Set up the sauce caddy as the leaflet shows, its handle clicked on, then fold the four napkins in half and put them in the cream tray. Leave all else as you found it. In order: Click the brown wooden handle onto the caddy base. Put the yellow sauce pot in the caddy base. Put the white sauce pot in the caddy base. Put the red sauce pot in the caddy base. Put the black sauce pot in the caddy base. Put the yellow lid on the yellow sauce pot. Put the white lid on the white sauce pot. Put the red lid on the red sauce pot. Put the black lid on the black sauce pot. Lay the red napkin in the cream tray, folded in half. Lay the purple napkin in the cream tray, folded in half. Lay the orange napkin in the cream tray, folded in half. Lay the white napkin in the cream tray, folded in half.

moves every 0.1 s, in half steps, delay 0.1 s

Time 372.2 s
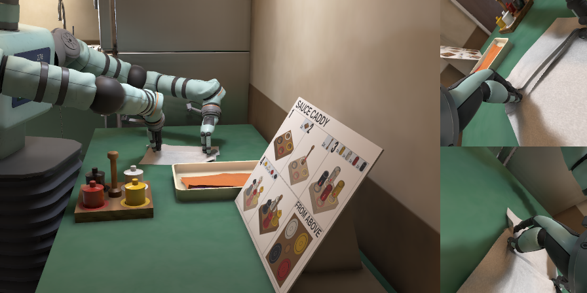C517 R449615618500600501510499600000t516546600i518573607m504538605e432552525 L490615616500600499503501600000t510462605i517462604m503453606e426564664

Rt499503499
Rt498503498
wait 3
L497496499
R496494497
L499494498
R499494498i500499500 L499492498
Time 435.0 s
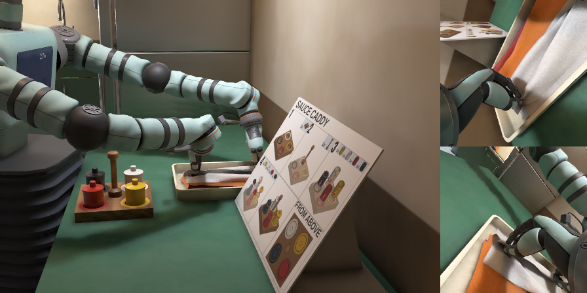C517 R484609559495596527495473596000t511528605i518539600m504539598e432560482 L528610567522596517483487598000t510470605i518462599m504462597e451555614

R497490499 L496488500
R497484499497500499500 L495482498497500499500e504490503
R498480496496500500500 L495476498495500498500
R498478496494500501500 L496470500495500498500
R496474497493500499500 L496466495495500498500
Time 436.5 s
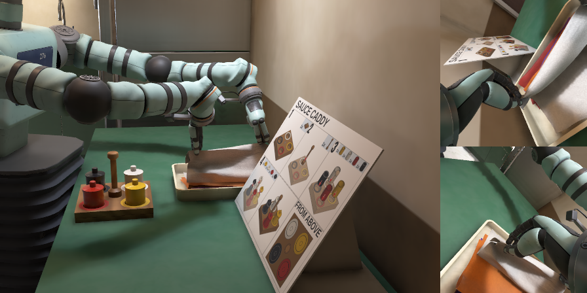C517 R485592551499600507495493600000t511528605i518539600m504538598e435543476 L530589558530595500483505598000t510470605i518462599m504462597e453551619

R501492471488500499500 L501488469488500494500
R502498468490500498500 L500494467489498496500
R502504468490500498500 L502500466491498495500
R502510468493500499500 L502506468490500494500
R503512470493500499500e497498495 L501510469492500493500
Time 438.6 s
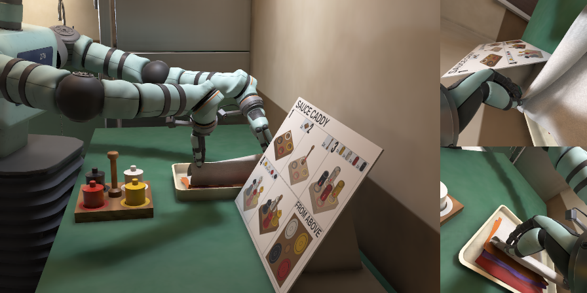C517 R487597538500600499495501600000t511528605i518539600m504538597e434543472 L532592545535593490483516597000t510470605i518462599m504462597e452553610

R493498523514500502500 L491498528510502506500
R493500523514500502500 L491502528512502506500
R495500522514500502500 L491504528512500506500
R495500522514500502500 L491504528512500506500
R493502523514500502500 L491508528512500506500
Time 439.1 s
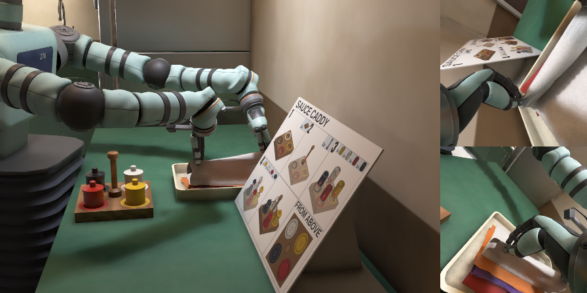C517 R486597545498599513495487599000t511528605i518539600m504538597e433548473 L530593553530595500483505598000t510470605i518462599m504462597e452552613

R492504521512500501500 L492510526509500505500
R493504519512500501500 L492512524509500505500
R495504518513500500500 L492512524509500505500
R494506516514500502500 L492514526511500504500
R495506518512500503500 L492514526511500504500
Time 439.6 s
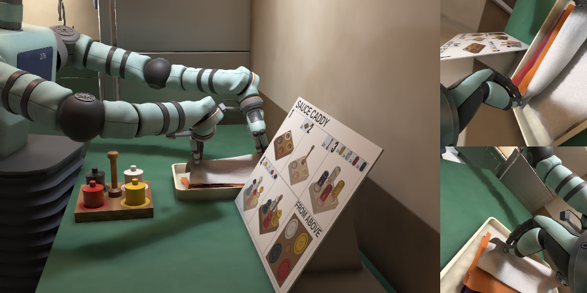C517 R485599551496597525495475597000t511528605i518539600m504538597e432554475 L529598560526596509483495598000t510470605i518462599m504462597e452552615

R493508519512500501500 L492514524509500505500
R493506519512500501500 L492514521509500505500
R493506519512500501500 L492516521511500504500
R494508520512500501500 L492516520511498504500
R495506518510500502500 L492514515510498502500
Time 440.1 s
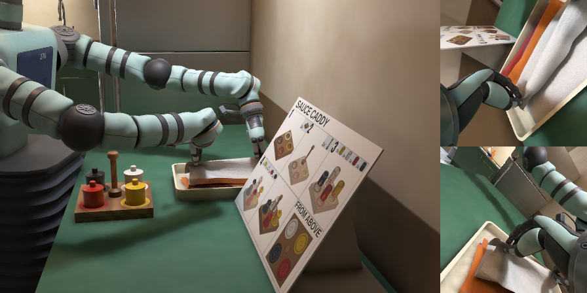C517 R484602557495593536496464593000t511528605i518539600m504538597e431560478 L528603566522596518483486598000t510470605i518462599m504462597e452552615

R493506514507502501500 L493512514508500503500
R494504512506502499500 L494508512505500502500
R497500508504500500500 L494504505504500500500
R497498504
L495496503
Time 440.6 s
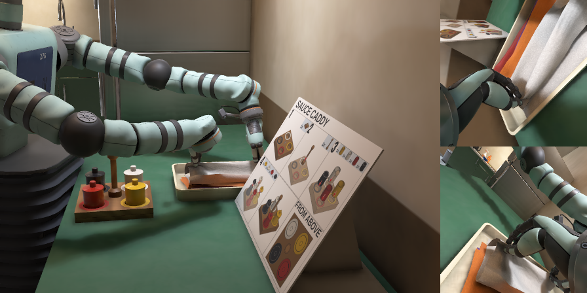C517 R484603560494591540496460591000t511528605i518539600m504538597e431563480 L528606569521595523483480597000t510470605i518462599m504462597e452553614

hold
hold
R496498502
R495500504 L495498503
R495502509 L495502507
R496504511 L495502507
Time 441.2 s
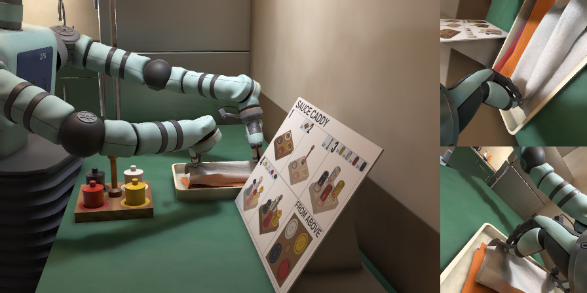C517 R484604561494591540496460591000t511528605i518539600m504538597e431563481 L528607570521595523483480597000t510470605i518462599m504462597e452553614

R497506504497500499500 L494502505
R498506496495500498500 L495504504
R499506489490500498500 L495502503
R499506485488500499500 L493500499
R499504485488500497500 L495502498
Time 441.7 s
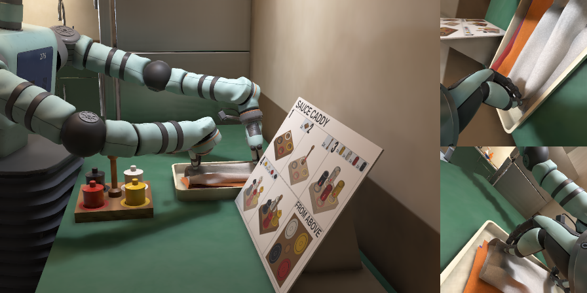C517 R484607560495593535496465593000t511528605i518539600m504538597e431562481 L528608570521595523483480597000t510470605i518462599m504462597e452554615

R499504485485500496500 L495502498498500501500
R500506487481500498500 L495500498
R500506487479500497500 L495500498497500499500
R499504489480500496500 L495500498
R500504491483500497500 L496500500497500499500
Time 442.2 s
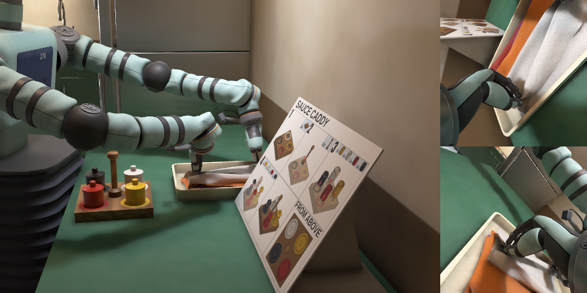C517 R485610555498598518495482598000t511528605i518539600m504539598e433557480 L528610569521596521483482597000t510470605i518462599m504462597e452555614

R499502494486500498500 L496498500497500499500
R498500496490500498500 L494498501
hold
R497496499497500499500
hold
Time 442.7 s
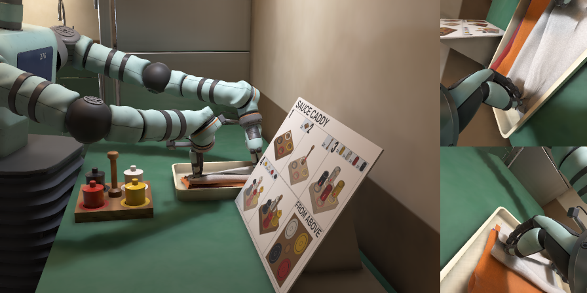C517 R485611554499599510495490599000t511528605i518539600m504539598e434555481 L528611569521596520483483597000t510470605i518462599m504462597e451555614

R497496499500500500500 L496496500
hold
hold
R496498502495500498500
R496500502488500499500
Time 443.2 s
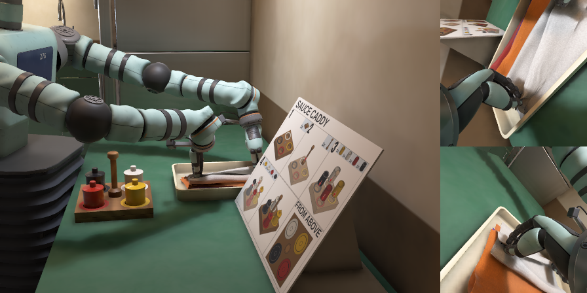C517 R485611553499600509495491599000t511528605i518538600m504539598e434555481 L528611569521596520483483597000t510470605i518462599m504462597e451555614

R496500502486500498500
R496500502483500497500
R496500502483500497500
R496500502488500497500
R496498502493502499500
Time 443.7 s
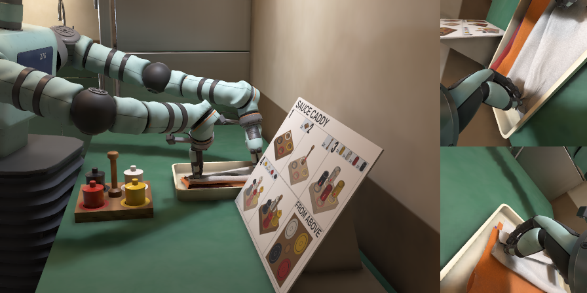C517 R485611554501600495495505600000t511528605i518538600m504539598e436551485 L528611569521596520483483597000t510470605i518462599m504462597e451555614

hold
R497496499500500500500
hold
Ri500506504m500507506
Ri500512504m500512506
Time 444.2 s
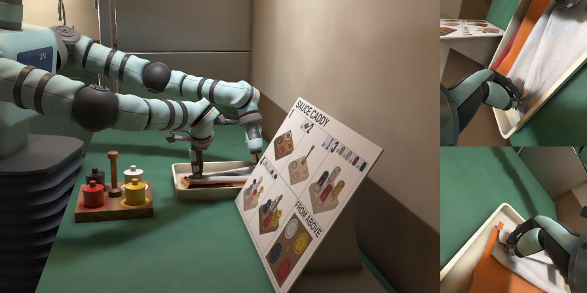C517 R485612554501600493495507600000t511528605i518539600m504539598e436550485 L528611569521596520483483597000t510470605i518462599m504462597e451555614

Ri499514505m500512506
Ri499513503m500511503
Ri500514502m500511502
Ri500513502m500511502
Rt500501500i500512501m500511501
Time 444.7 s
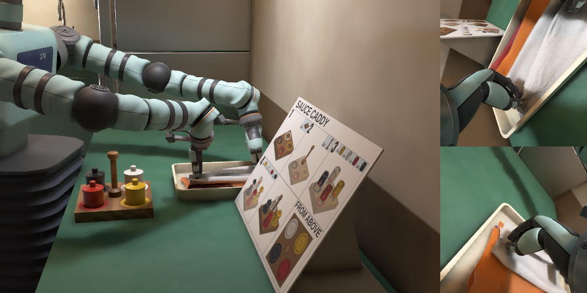C517 R485612554501600493495507600009t512536603i517558606m503556605e436550485 L528611569521596520483483597000t510470605i518462599m504462597e451555614

Ri500512500m500511501
Ri500510499m500511500
Ri501509499m500511500
Rm500509499
hold
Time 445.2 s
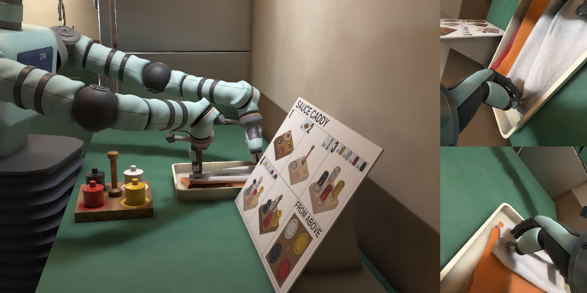C517 R485612554501600493495507600024t512536603i518574606m503572606e436550485 L528611569521596520483483597000t510470605i518462599m504462597e452555614

hold
hold
hold
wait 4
R497490499
R496484497
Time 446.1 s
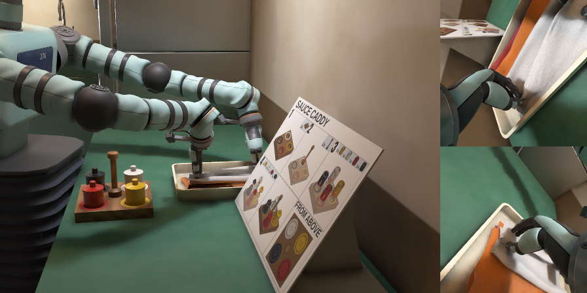C517 R485611554501600493495507600027t512536603i518576606m503576605e437550485 L528611569521596520483483597000t510470605i518462599m504462597e452555614

R497478493
R498474490
R499476489
R499482489
R498490492
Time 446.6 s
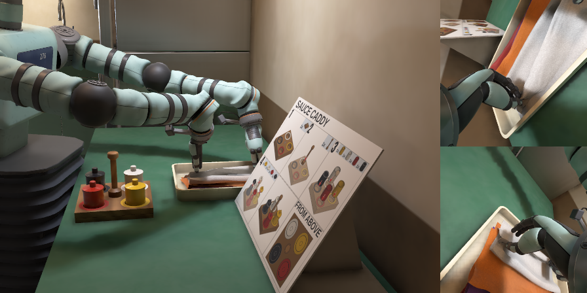C517 R485606551501600493495507600027t512536603i518576606m503576605e436547482 L528611569521596520483483597000t510470605i518462599m504462597e451555614

hold
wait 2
Rt503501500i500503499m500501500
Rt521509496i501515496m500509501
Rt536521487i502528490m500526498
Rt537533475i503535482m500538491
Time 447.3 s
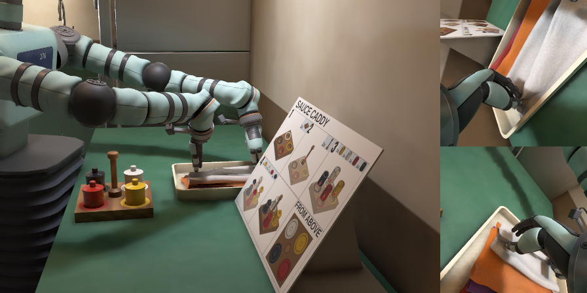C517 R485606551501600493495507600030t523540603i518584604m503581606e436547481 L528611569521596520483483597000t510470605i518462599m504462597e451555614

Rt521539466i503530481m500538484
Rt501534469m500528483
Rt493521481i502509491m501513490
Rt493508494i501502497m501504497
Rt497498503i502495505m500479514
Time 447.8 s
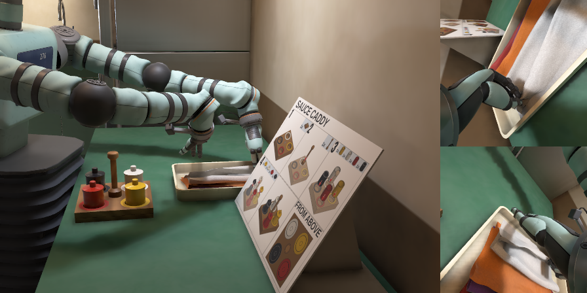C517 R485606551501600493495507600025t549585564i522619583m504626589e436547481 L528611569521596520483483597000t510470605i518462599m504462597e451555614

Rt494491510i502486512m500433513
Rt488485513i502481515m501411481
Rt483484511i501480514m501431451
Rt485488508i500486508
Rt491493503i500490505
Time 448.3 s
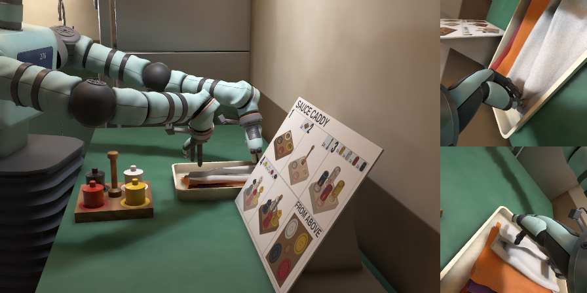C517 R485606551501600493495507600000t532569579i524597600m505534561e436547481 L528611569521596520483483597000t510470605i518462599m504462597e451555614

Rt496498499i500495502
Rt499498500m500500498
R497496499t500499500
R497498495497500499500t500499500
R499500489496500500500t499499500
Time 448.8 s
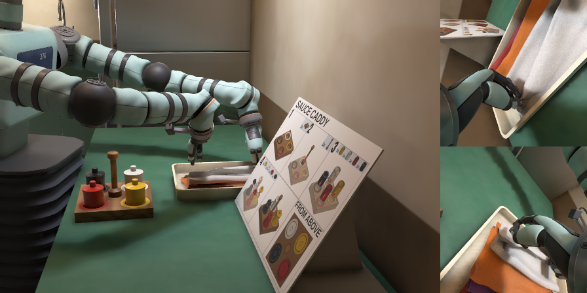C517 R485606550501600492495508600000t528566580i524592602m505534554e436547481 L528611569521596520483483597000t510470605i518462599m504462597e451555614

R499502485496500500500e501494502
R499504485495500498500
R498502487495500498500
hold
R498498496
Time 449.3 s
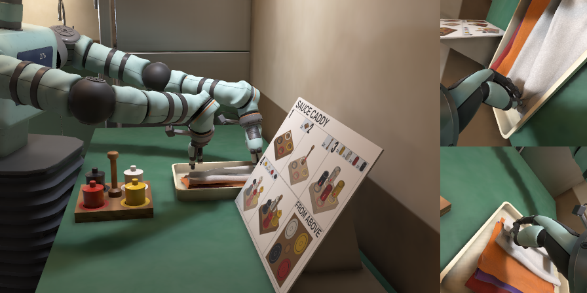C517 R486607547502599488495512599000t527565579i524592602m505534554e436545480 L528611569521596520483483597000t510470605i518462599m504462597e451555614

hold
hold
hold
R497502499
R498508496
R498510496
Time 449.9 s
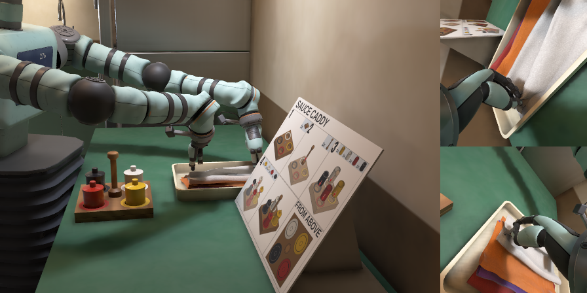C517 R486608546502599488495512599000t527565579i524592602m505534554e436546480 L528611569521596520483483597000t510470605i518462599m504462597e451555614

R497512499
R497512499
R497508499
R497504499
R497502499
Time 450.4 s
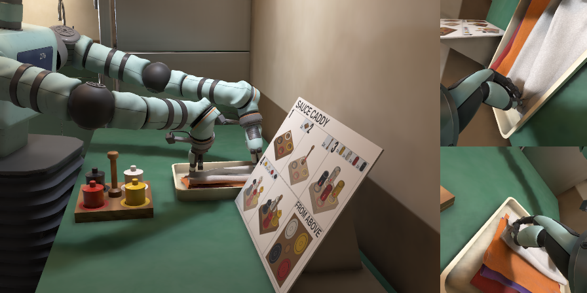C517 R486612546502599488495512599000t527565579i524592602m505534554e436548481 L528611569521596520483483597000t510470605i518462599m504462597e451555614

hold
R498498501
hold
hold
R497498499
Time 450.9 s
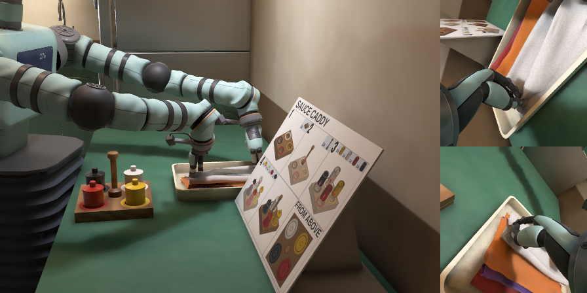C517 R486612546502599488495512599000t527565579i524592602m505534554e436549481 L528611569521596520483483597000t510470605i518462599m504462597e451555614

hold
R496498502
R496498506
R494498512
R493498514
R494498516
R494498516
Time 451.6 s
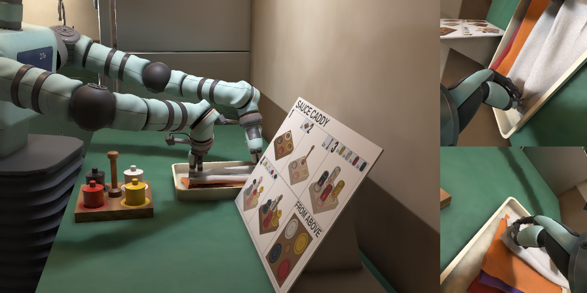C517 R485613548502599488495512599000t527565579i524592602m505534554e436549483 L528611569521596520483483597000t510470605i518462599m504462597e451555614

R496498515
R496498515
R495498513
R495496509
R497496504
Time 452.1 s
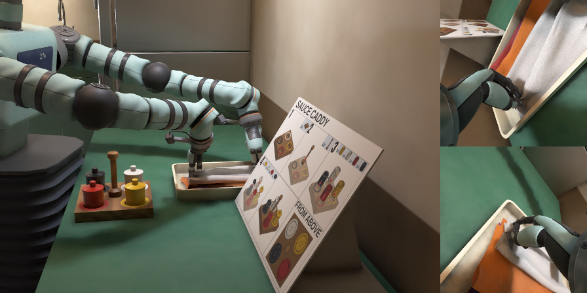C517 R485613553502599488495512599000t527565579i524592602m505534554e437549486 L528611569521596520483483597000t510470605i518463599m504462597e451555614

hold
hold
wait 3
R496496497
hold
R497498499
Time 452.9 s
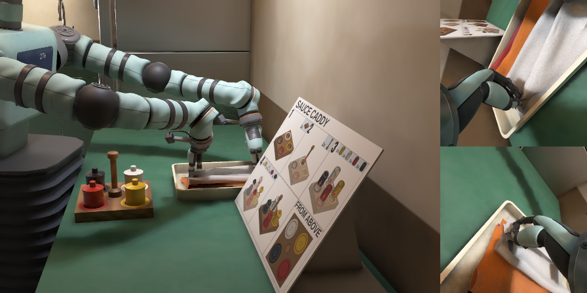C517 R485613552502599488495512599000t527565579i524592602m505534554e437549485 L528611569521596520483483597000t510470605i518463599m504462597e451555614

hold
hold
hold
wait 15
R497490499
R498482496
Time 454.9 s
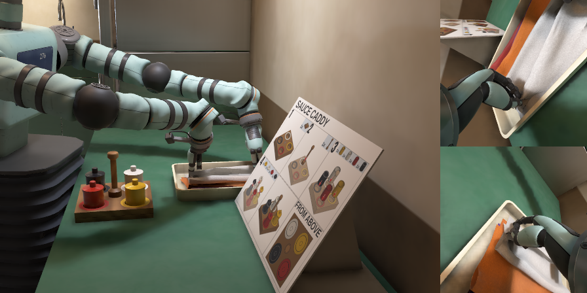C517 R485613552502599488495512599000t527565579i524592602m505534554e437549485 L528611569521596520483483597000t510470605i518463599m504462597e451555614

R499480489
R500480482
R500486476
R501494475
R500502482
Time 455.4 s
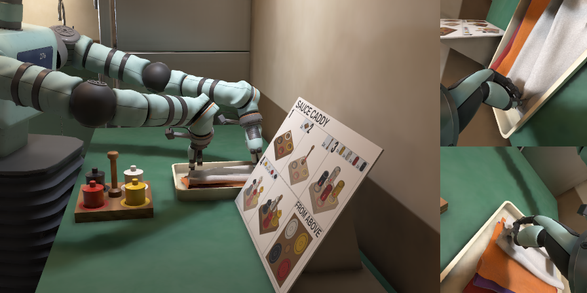C517 R486609547502599488495512599000t527565579i524592602m505534554e436548481 L528611569521596520483483597000t510470605i518463599m504462597e451555614

R498508487
R499512494
R499510498
R498508501
R496506502
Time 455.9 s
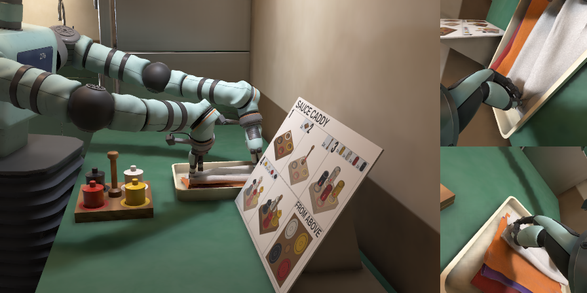C517 R486613546502599488495512599000t527565580i524592602m505534554e436550481 L528611569521596520483483597000t510470605i518463599m504462597e451555614

R496502500
hold
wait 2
R498500501
R497500504
R496498506
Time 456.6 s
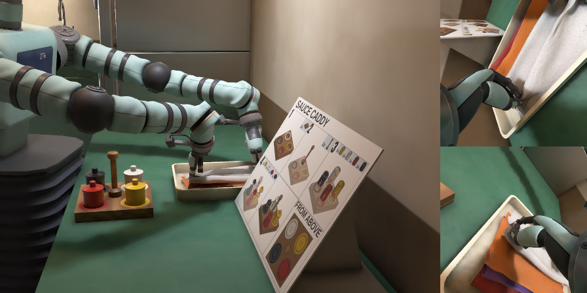C517 R486613546502599489495511599000t527565580i524592602m505534554e435550481 L528611569521596520483483597000t510470605i518463599m504462597e451555614

R495498509
R494500512
R496500515e505496515
R496498515
R496498515
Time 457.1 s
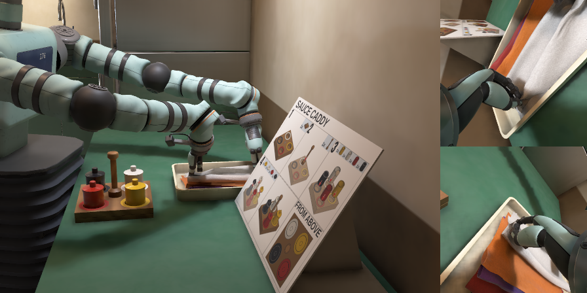C517 R485613549502599489495511599000t527565580i524592602m505534554e436549484 L528611569521596520483483597000t510470605i518463599m504462597e452555614

R495500513i500501499
R496500511
R495498509
R496498506
hold
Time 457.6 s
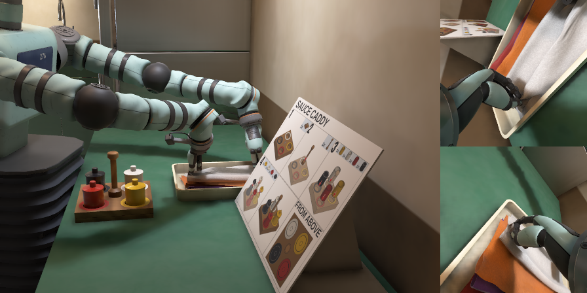C517 R485614552502599488495512599000t527565580i524592601m505534554e437550485 L528611569521596520483483597000t510470605i518463599m504462597e452555614

hold
hold
Ri500501500 Lt503507500i501480507m499486507
Lt504514499i499470507m499483507
Lt504522498i497462504m500476507
Lt501520499i498477500m500477503
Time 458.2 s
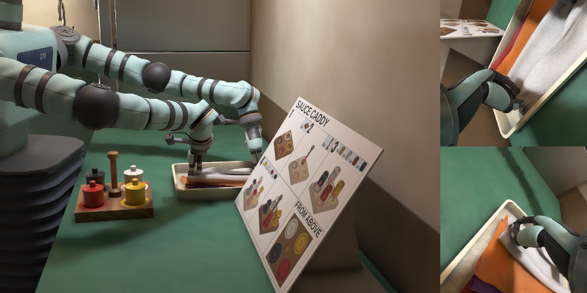C517 R485614552502599488495512599000t527565580i524593602m505534554e437550485 L528611569521596520483483597034t514484604i517431606m503443604e451555614

Lt499518500i500486499m501480502
Lt499516501i501490500m500479501
Ri499500501 Lt499520500i501490501m500480500
Lt500523496i500491500m500483500
Ri499498501 Lt500520494i500492499
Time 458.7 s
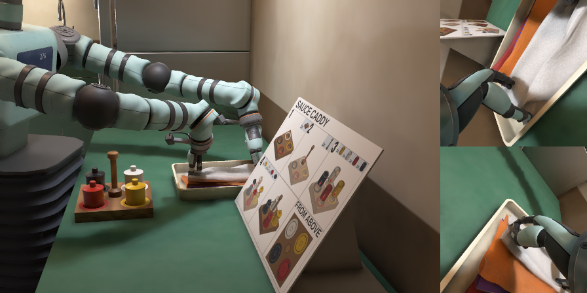C517 R485614552502599488495512599000t527565580i524595602m505534554e437550485 L528611569521596520483483597079t513507604i517415606m503415606e451555614

Ri500498501 Lt500508497
Ri500497501 Lt500499501
Lt501495502
Ri501498500 Lt501496502
Ri501497500 Lt500496502
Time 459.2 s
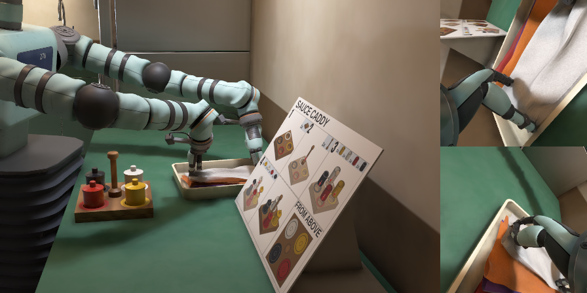C517 R485614552502599489495512599000t527565580i524592602m505534554e437550485 L528610569521596520483483597080t513513602i517412605m503410606e452555614

hold
L496494500t499496502
L496490500
L494486501t500499501e504490503
L494484501
L495482504t500501500
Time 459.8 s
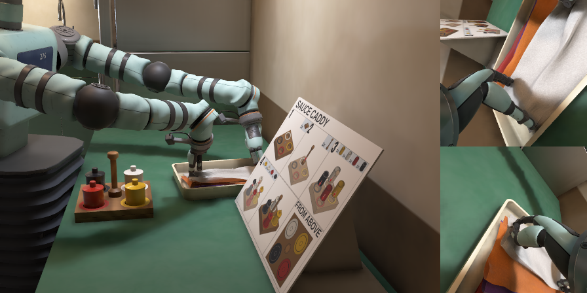C517 R485614552502599488495512599000t527565580i525592602m505534554e437550485 L528609569521596520483483597080t513509604i517412605m503410606e452554615

Ri499499501 L493480503
Ri499500501 L493474503
L491470504498500501500
L486472507
L481476511496500502500
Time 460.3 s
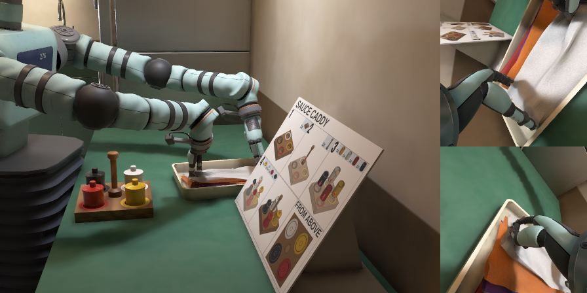C517 R485614552502599489495512599000t527565580i524592602m505534554e437550485 L527603570521596520483484597080t513511603i517412605m503410606e452553621

L477482513495500504500
L473488517495500504500
L469492519494500505500
L467494518495500507500
L467496518495500507500
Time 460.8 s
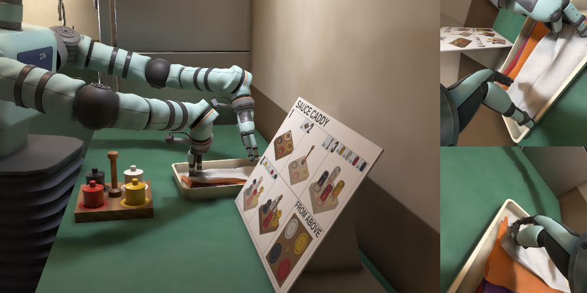C517 R485614552502599489495511599000t527565580i524592602m505534554e437550485 L520600574517597515484487598080t513511603i517412605m504410606e450555633

Ri500500499 L467496518495500507500
L468496517495500507500
L469496519495500507500
L467496520495500507500
L468496517494502505500
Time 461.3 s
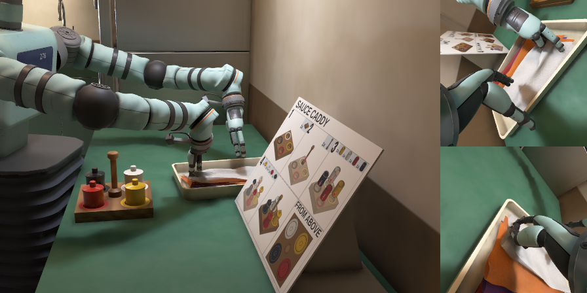C517 R485614552502599488495512599000t527565580i524592601m505534554e437550486 L511600579512599511484491598080t513511603i517412605m504410606e446557643

L469496515494502505500
L475496512495500504500
Ri500500501 L482496509497500504500
L489496505499500503500
Ri500500501
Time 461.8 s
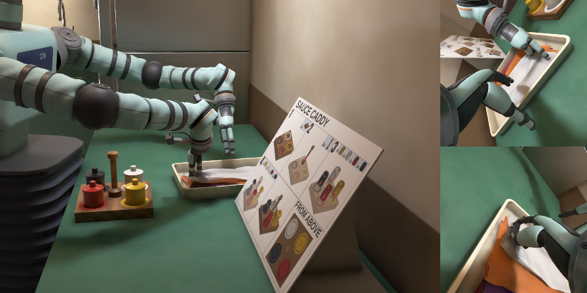C517 R485614552502599488495512599000t527565580i524592602m505534554e437550486 L505599583508599506485495599080t513511603i517412605m504410606e444559649

hold
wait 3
Ri500500499 L499498498
L501498497
hold
hold
